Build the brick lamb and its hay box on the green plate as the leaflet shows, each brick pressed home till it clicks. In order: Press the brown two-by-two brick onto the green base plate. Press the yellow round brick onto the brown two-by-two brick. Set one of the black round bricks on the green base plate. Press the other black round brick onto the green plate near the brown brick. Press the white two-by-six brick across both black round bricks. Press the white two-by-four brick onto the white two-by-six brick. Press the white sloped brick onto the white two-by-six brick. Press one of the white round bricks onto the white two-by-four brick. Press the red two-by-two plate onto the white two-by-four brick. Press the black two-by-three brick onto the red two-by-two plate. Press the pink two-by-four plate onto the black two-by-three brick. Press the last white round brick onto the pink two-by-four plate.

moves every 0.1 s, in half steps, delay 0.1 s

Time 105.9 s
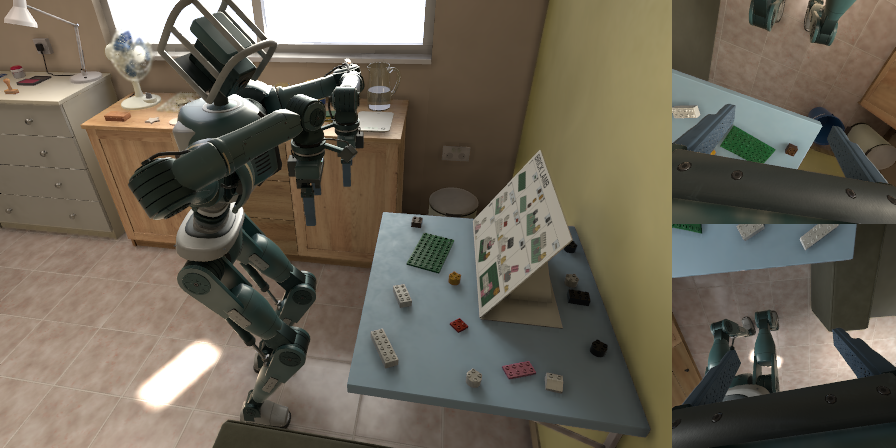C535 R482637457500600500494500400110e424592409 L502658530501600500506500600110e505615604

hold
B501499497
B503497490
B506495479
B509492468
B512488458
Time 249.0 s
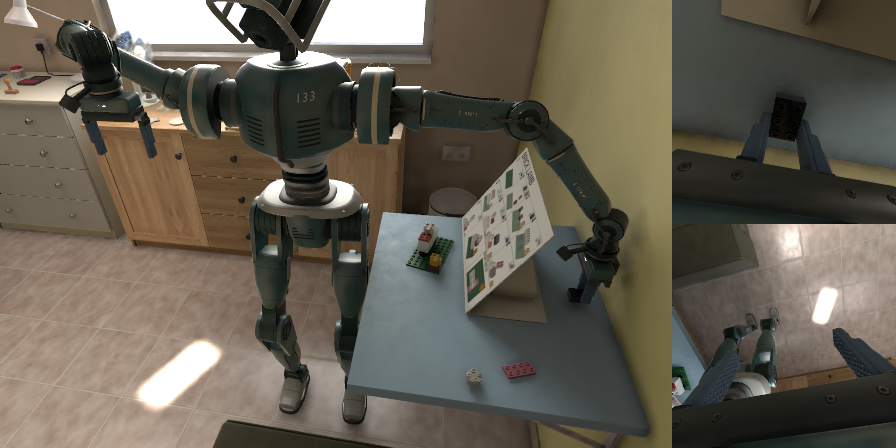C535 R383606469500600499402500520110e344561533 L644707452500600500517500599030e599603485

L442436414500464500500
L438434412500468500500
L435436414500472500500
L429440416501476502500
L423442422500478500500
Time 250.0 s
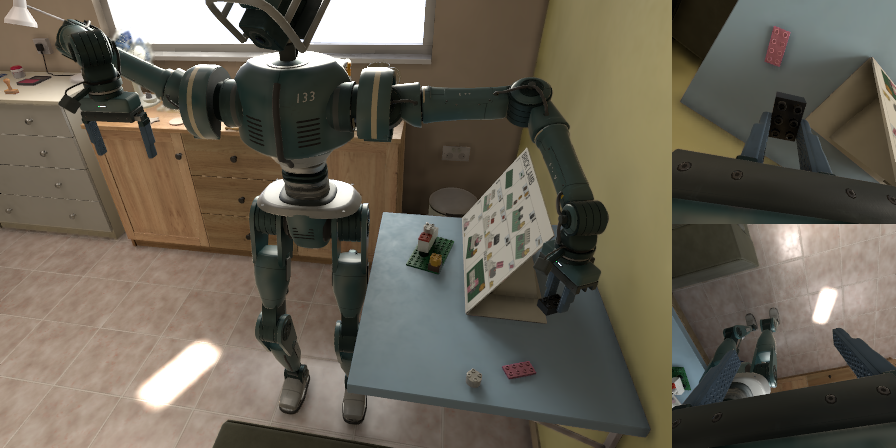C535 R383606469500600500402500520110e344561533 L604675418501600500469500595030e599593487

L417470586501478502500
L427480603501478502500
L433490608501478502500
L438504612501476502500
L444520610501476502500e477448544
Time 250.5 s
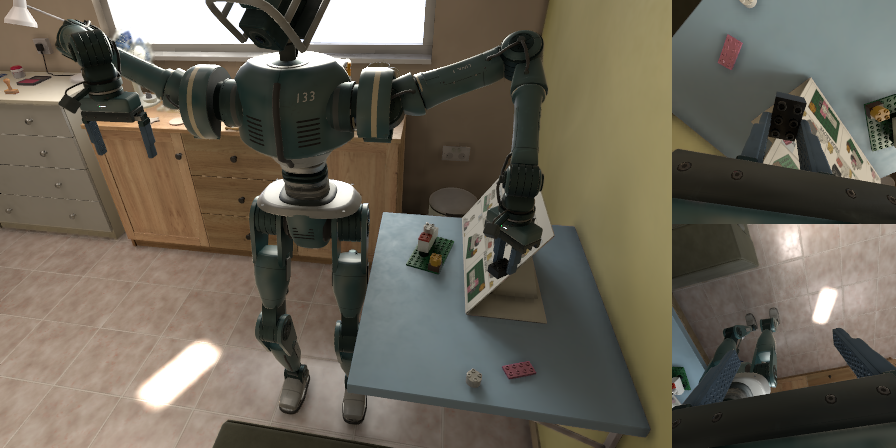C535 R383606469500600500402500520110e344561533 L583669441501600499452501588030e596572501

L456546596501476502500
L467566574501476502500
L482564543501482502500
L493546518501490502500
L499524506500496500500
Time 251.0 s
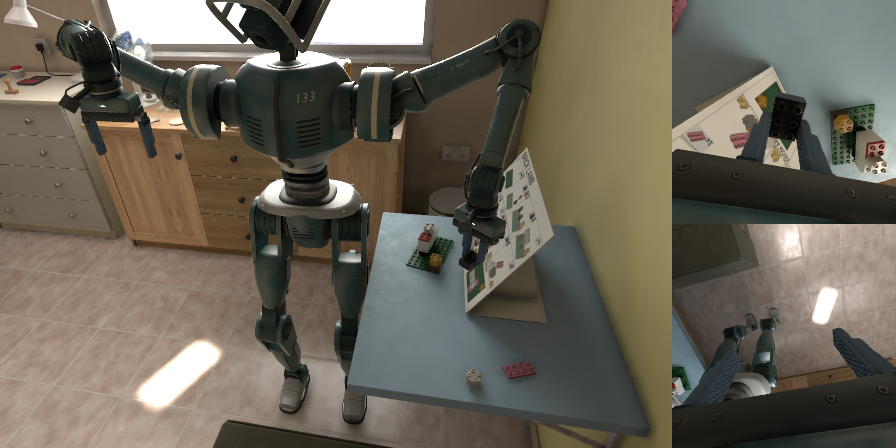C535 R383606469500600500402500520110e344561533 L574682460499600500436500577030e594567504

hold
hold
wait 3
L502500499
hold
hold
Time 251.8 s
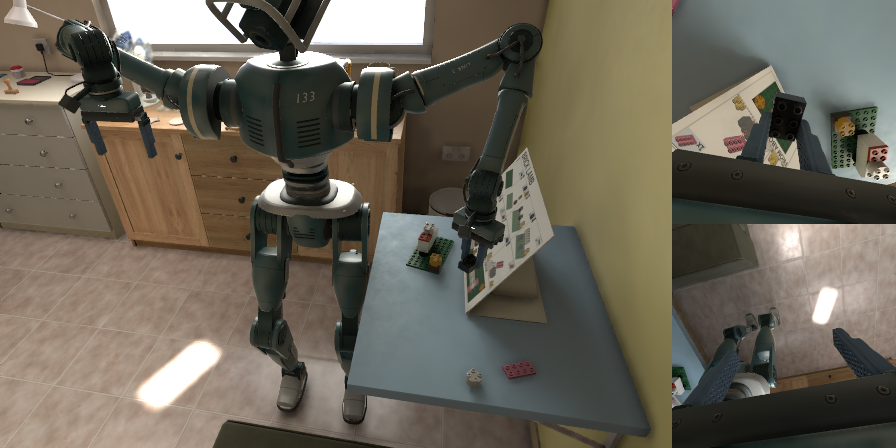C535 R383606469500600499402500520110e344561533 L575684461500600500436500577030e595569502

hold
B501499503
B504495512
B510490525
B516485538
B521481550
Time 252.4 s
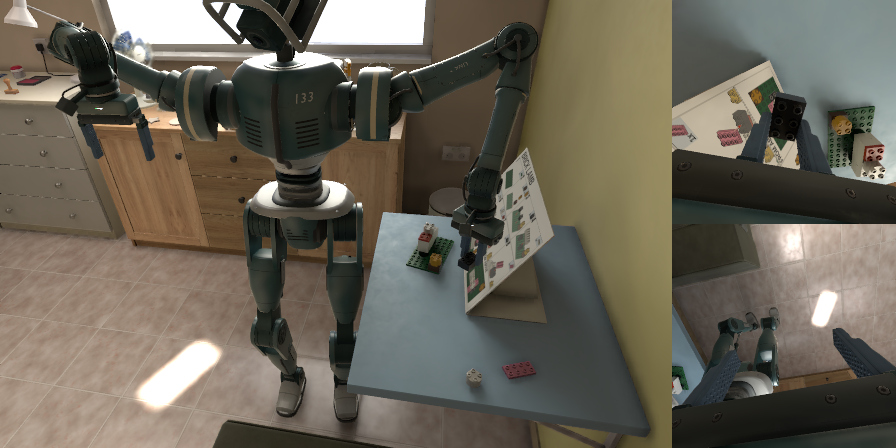C535 R383606463500600499401500515110e341561527 L575684464499600499432500573030e594569505

B525477560
B529474568
B532473574
B533472578
B534471579
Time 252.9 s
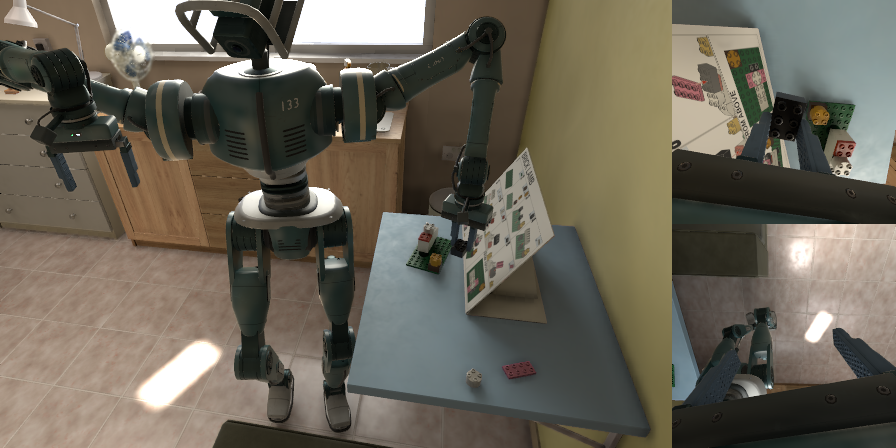C535 R385606431500600500400500491110e330561487 L572683478500600499417500555030e581569521

B533471577
B531473573
B528476567
B525478560
B521481550
